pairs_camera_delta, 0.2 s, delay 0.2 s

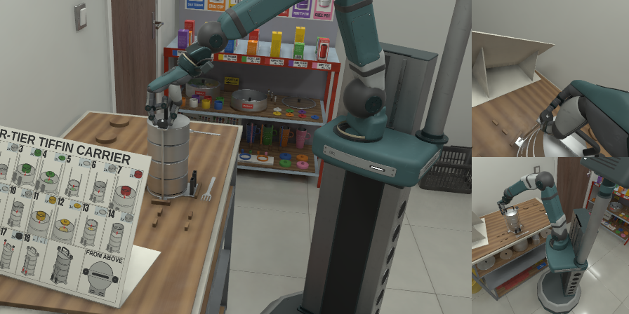R -181 -90 1222, -6 96 28, -100 -6 -4, 9, tips 11 30 124, 15 64 125, 7 44 65. Base. Camera 1620, 6 -89 -45

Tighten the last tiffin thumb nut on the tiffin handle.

position x=+0 y=-1 z=+2 rotation rx=-5.0 ry=+5.1 rz=+2.6 grip=-9 thumb thumb_x=+10 thumb_y=+30 thumb_z=-12 index index_x=+5 index_y=-26 index_z=-11 middle middle_x=+0 middle_y=+1 middle_z=-2 | base forward=+0 left=+0 turn_left=+0.0
